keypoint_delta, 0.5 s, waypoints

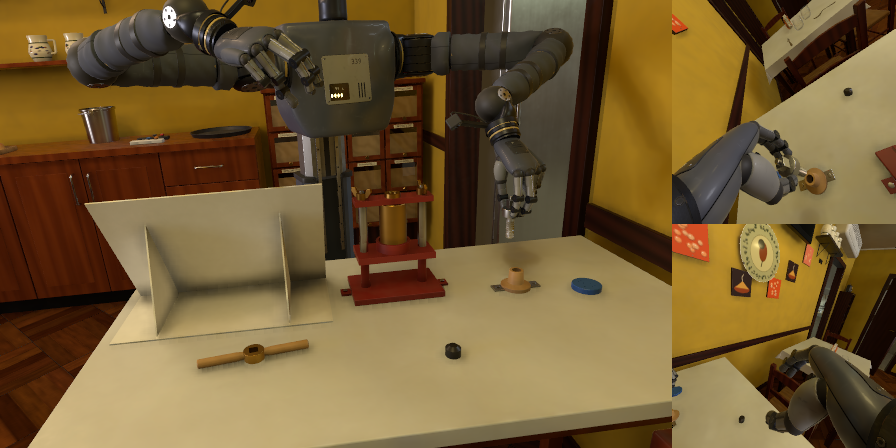R -54 31 705, 58 82 1, 49 -34 -81, 59, tips 15 10 124, 24 84 125, 6 84 125, -10 40 66, -22 39 60. L 333 289 870, 0 100 0, -25 0 97, 25, tips 15 -26 124, 24 -66 125, 6 -65 125, -10 -41 58, -21 -41 52. Camera 465, -2 33 95, 100 6 0

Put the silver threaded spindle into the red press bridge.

R499499500503499497499502504t500500500i500500500m500500500r500500500l500500500 L438392505504499486497499514t503472490i498514496m500514494r499498498l500500499
